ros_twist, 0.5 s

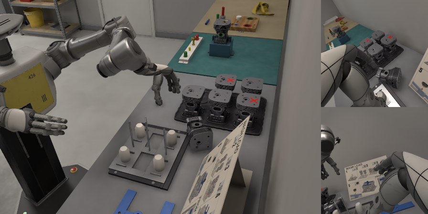R 509 -129 311, 42 76 -49, 90 -29 33, 104, tips 9 -10 133, 25 112 135, 7 113 135, -11 113 131. L 750 168 306, 24 -1 -97, -7 -100 0, 73, tips 11 -7 133, 25 -96 135, 7 -95 135, -11 -96 131. Base. Camera 1228 -531 885, -48 65 -59, 83 55 -6

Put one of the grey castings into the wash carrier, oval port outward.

right_twist: {linear: {x: 0.000, y: 0.000, z: 0.000}, angular: {x: 0.00, y: 0.00, z: 0.00}}
right_gripper: {position: 0.104}
right_thumb: {thumb_x: 0.000, thumb_y: 0.000, thumb_z: 0.000}
right_index: {index_x: 0.000, index_y: 0.000, index_z: 0.000}
right_middle: {middle_x: 0.000, middle_y: 0.000, middle_z: 0.000}
right_ring: {ring_x: 0.000, ring_y: 0.000, ring_z: 0.000}
left_twist: {linear: {x: 0.054, y: 0.057, z: -0.108}, angular: {x: 0.15, y: 0.36, z: -0.44}}
left_gripper: {position: 0.102}
left_thumb: {thumb_x: -0.005, thumb_y: 0.031, thumb_z: -0.001}
left_index: {index_x: 0.000, index_y: -0.031, index_z: 0.000}
left_middle: {middle_x: 0.000, middle_y: -0.032, middle_z: 0.000}
left_ring: {ring_x: 0.000, ring_y: -0.029, ring_z: 0.000}
cmd_vel: {linear: {x: 0.000, y: 0.000}, angular: {z: 0.000}}
